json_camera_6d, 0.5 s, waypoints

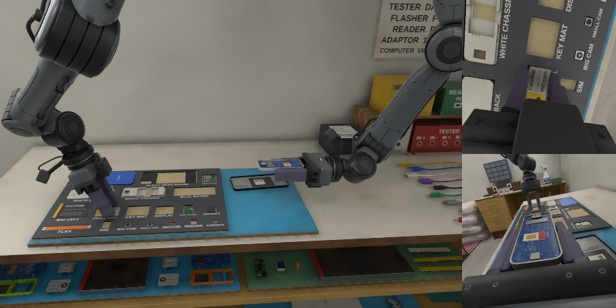R 115 39 903, -100 2 -10, -10 -40 91, 49. L -287 124 861, 34 85 42, 10 41 -91, 33. Base. Camera 499, 1 -91 -40
{"right": {"position": [0.115, 0.039, 0.903], "rotation": [0.020, -0.915, -0.402, -0.095, -0.402, 0.911], "gripper": 0.049}, "left": {"position": [-0.287, 0.124, 0.861], "rotation": [0.937, -0.346, -0.055, 0.097, 0.408, -0.908], "gripper": 0.033}, "base": [0.000, 0.000, 0.000]}

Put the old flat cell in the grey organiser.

{"right": {"position": [0.115, 0.039, 0.903], "rotation": [0.020, -0.915, -0.402, -0.095, -0.402, 0.911], "gripper": 0.035}, "left": {"position": [-0.288, 0.124, 0.861], "rotation": [0.937, -0.344, -0.055, 0.097, 0.408, -0.908], "gripper": 0.048}, "base": [0.000, 0.000, 0.000]}
